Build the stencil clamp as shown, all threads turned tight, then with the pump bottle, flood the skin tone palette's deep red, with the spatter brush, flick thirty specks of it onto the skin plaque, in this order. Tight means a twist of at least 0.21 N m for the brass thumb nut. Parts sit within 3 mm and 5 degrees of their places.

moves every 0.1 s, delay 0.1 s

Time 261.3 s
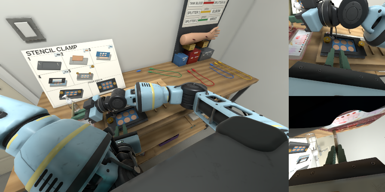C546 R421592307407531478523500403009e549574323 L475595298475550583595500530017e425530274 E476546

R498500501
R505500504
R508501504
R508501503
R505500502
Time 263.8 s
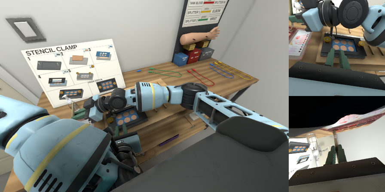C546 R422592307407531478523500403009e550573323 L475595298475550583596500530017e425530274 E476546

R491500496
R492501498
R498500501
R505500504
R508500504
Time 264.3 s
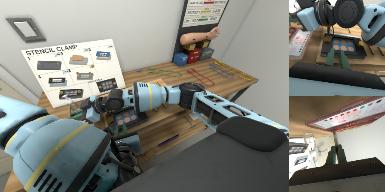C546 R419592306407531478523500403009e548573323 L475595298475550583595500530017e425530274 E476546

R508500502
R502500499
R496500497
R491501496
R492501498
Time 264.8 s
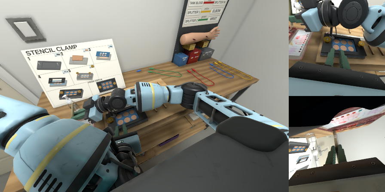C546 R421592307407531478523500403009e549573323 L475595298475550583596500530017e425530274 E476546

R498500501
R504500504
R507500504
R507500502e506496502
R503496500
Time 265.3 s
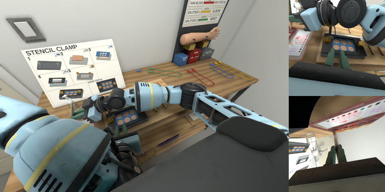C546 R421592307407531478523500403009e549574323 L475595298475550583596500530017e425530274 E476546

R498490499
R497486499
R499482499
R502471500
R506460501e504493503
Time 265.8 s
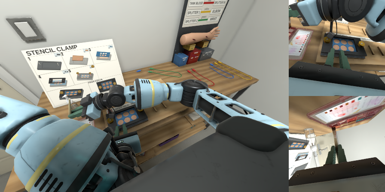C546 R421586307408531478523500403009e549570324 L475595298475550583595500530017e425530274 E476546

R517460500e511512498
R529469501500500501500e520524495
R542480503499500502500e534519496
R551490503
R555497502500500501500
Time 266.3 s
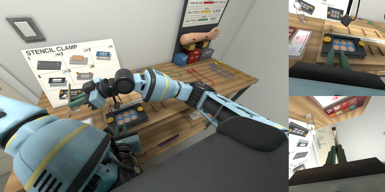C546 R433569308407530478523500403009e559575323 L475595298475550583596500530017e425530274 E476546

R556500501500500501500
R556500501499499502500
R556500502e559494485
R555500502e558491482
R552500502500499501500e554491478
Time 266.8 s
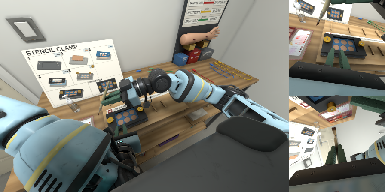C546 R464568309406528479522500403009e590575318 L475595298475550583596500530017e425530274 E476546

R544503501500499502500 L499502505500501501500
R535506501 L497503511500503501500
R520509501 L495505517500503500500
R507509501 L494506520500503500500
R501506500 L495505517500504500500
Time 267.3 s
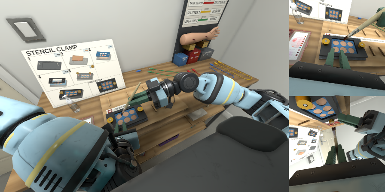C546 R485570310406526478523501403009e611572308 L474597303477550583596500527017e423529273 E476546

L498503511
R500501500 L499502505500502500500
hold
R500500500
hold
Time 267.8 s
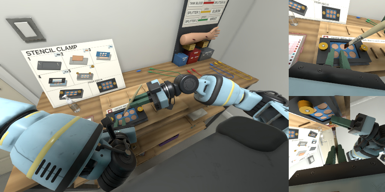C546 R485572310406526478523501403009e612572307 L472598308480550584597500522017e420529272 E476546

hold
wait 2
R500503501500498501500
R500505501501496502500
R500505501502496502500
R500506501502496501500
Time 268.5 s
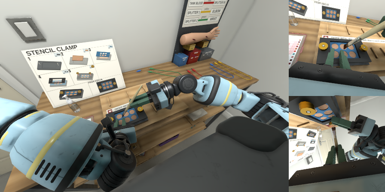C546 R485573310406525475526502404009e611574307 L472598308480550584597500522017e420529272 E476546

R501507501
R501508500
R502506500
R502504500
R502503501
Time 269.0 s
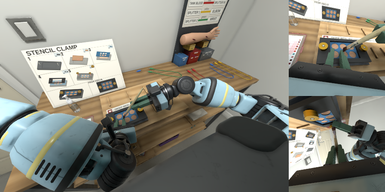C546 R486576311407525473529504404009e611576306 L472598308480550584597500522017e420529272 E476546

R502503501
R502504500
R502504500
R502502500
R502501500
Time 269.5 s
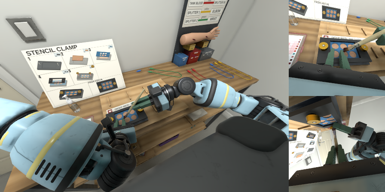C546 R487578311407524473529504404009e612577305 L472599308480550584597501522017e420529272 E476546

R502501500
R502500500
R503500500
R504500501
R505499501 L500500500
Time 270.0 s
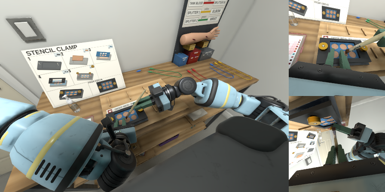C546 R489578311407525473529504404009e613576304 L472598308481550584597500522017e420529272 E476546

R506496502 L500500499
R507491502 L501499495
R510486502 L503498489
R515478503 L505496482
R518473504 L506495478
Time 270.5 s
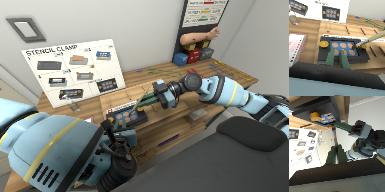C546 R493573312407525473529504404009e616573303 L473598304481550584597500522017e421529272 E476546

R515477504 L504497482
R509486502 L502498489
R504494501 L501499495
R501498500
hold
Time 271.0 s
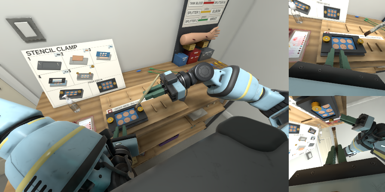C546 R499565314407525473529504404009e621567301 L475596298481550584597500522017e423530273 E476546

hold
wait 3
R506500505501500500500
R514499512503500500500
R525500521510500499500
R535500529521501498500 L500499500499500499504
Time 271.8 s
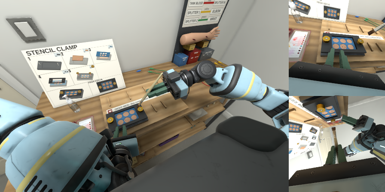C546 R503565317407526474529508404009e622566300 L475596298480550584597500522017e423530273 E476546

R540501535533501495500 L500496501496500498500
R541502537542501492500 L499491503491499498507
R542503537546499489500 L496482505486499498500
R543503537547496486500 L493473505482500496505
R543503537545494483500 L489469501480500495500
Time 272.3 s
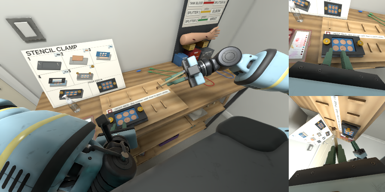C546 R525566337412548502534565431009e633550290 L474590299482564575597501523031e417525270 E476546

R543503537543493480500 L485469495479500495506
R544503538542491477500e506476485 L482470489479500495500
R545504537540490474500e504484488 L481473485480500495503
R544510536537489471500e502487492 L482477484480500495500
R543518535535488469500 L484480485480500496500
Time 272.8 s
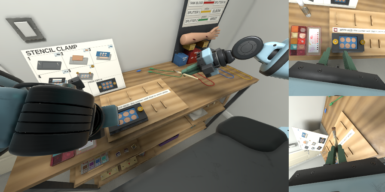C546 R549568357433566536570571500009e637534281 L465574294489588546597500523040e398514255 E476546

R538529531532487466500 L489487489483500496500
R533537526529487465500 L494492493488500497500
R524545518522489469500 L497497497493500499500
R515549511515492476500 L499499499
R507550506508496486500
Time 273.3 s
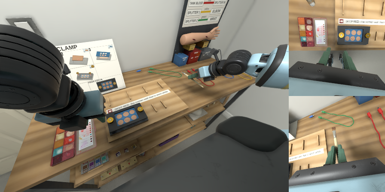C546 R566587371464571560590510543009e637532281 L461568290495597525598500522040e392513249 E476546

R502547502503499495500
R500538500
R499526499
R499517499500500500500
R499511499
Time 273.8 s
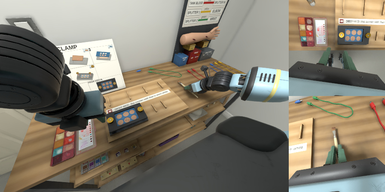C546 R567607372468571563589500545009e636542285 L461568290494597525597500522040e392513249 E476546

R500505500
hold
hold
hold
R500500500500500500521
hold
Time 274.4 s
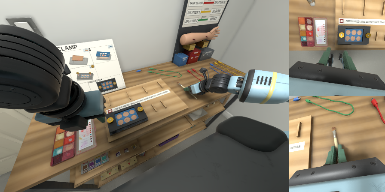C546 R567609372468571563589500545009e636544285 L461568290494597525597500522040e392513249 E476546

hold
hold
R500497500
R500492500
R500482500
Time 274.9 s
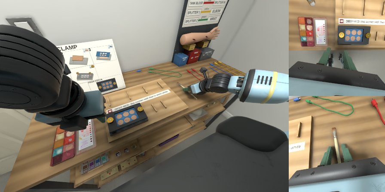C546 R567608372468571563589500545030e636544285 L461568290494597525597500522040e392513249 E476546

R500471500
R500462500
R499457499
R499459499
R499464500
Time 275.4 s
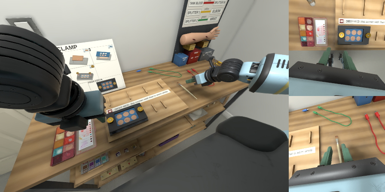C546 R567590371468571563589500545030e637535283 L461568290494597525597500522040e392513249 E476546

R500473500
R500483500e501500498
R500491500e501503499
hold
hold
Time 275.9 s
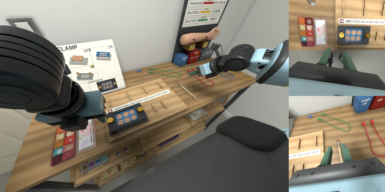C546 R567579371468571563589500545030e637532281 L461569290494597525597500522040e392514249 E476546

hold
hold
hold
hold
hold
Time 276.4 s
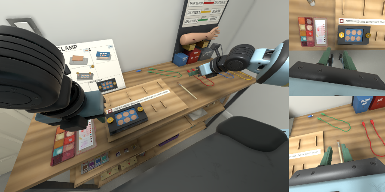C546 R567579371468571563589500545030e637532281 L461569290494597525597500522040e392514249 E476546

hold
hold
hold
hold
hold
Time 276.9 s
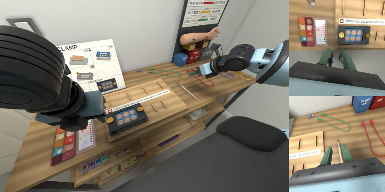C546 R567579371468571563589500545030e637532281 L461569290494597525597500522040e392514249 E476546

done
